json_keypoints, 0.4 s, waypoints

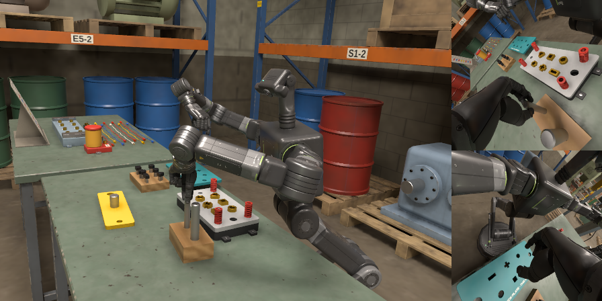R 345 -265 206, 0 0 -100, -74 67 0, 27, tips 15 17 124, 16 76 126, 6 43 74, -10 40 66, -21 39 60. L 445 314 150, 0 0 -100, 2 100 0, 9, tips 15 -34 124, 24 -58 125, 5 -58 125, -10 -41 61, -21 -40 55. Base. Camera 531 1344 589, -18 -95 -27, -98 17 5
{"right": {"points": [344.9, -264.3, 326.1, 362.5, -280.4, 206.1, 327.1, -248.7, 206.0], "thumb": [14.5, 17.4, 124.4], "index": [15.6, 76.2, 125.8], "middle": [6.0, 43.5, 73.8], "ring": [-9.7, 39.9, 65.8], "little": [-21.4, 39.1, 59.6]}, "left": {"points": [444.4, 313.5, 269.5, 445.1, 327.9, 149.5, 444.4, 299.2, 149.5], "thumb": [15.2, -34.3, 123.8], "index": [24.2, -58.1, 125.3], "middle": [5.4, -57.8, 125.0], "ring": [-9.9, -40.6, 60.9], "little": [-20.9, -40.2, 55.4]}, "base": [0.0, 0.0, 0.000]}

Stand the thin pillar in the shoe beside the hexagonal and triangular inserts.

{"right": {"points": [344.6, -264.9, 326.0, 362.3, -280.8, 206.0, 327.0, -249.2, 206.0], "thumb": [14.6, 17.4, 124.4], "middle": [5.8, 43.7, 73.5], "ring": [-9.7, 39.9, 66.0], "little": [-21.0, 39.1, 59.1]}, "left": {"points": [445.2, 313.8, 287.9, 446.0, 323.1, 167.8, 445.5, 303.1, 168.0], "thumb": [17.2, -52.9, 116.7], "index": [21.3, -47.3, 121.3], "middle": [5.3, -48.4, 121.0], "ring": [-9.9, -41.5, 57.3], "little": [-20.9, -40.2, 52.8]}, "base": [0.0, 0.0, -0.001]}
